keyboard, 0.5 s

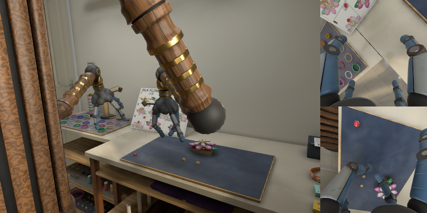R 18 353 1001, 0 100 0, 90 0 44, 19, tips 0 -20 179, 146 0 157, 0 19 179, -146 0 158. L -310 326 1263, 19 94 28, 83 0 -55, 195, tips 0 110 179, 110 0 179, 0 -110 179, -110 0 179. Base. Camera 470, -1 21 98, 100 4 0

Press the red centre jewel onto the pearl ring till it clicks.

R> a114 f10 s7 e8
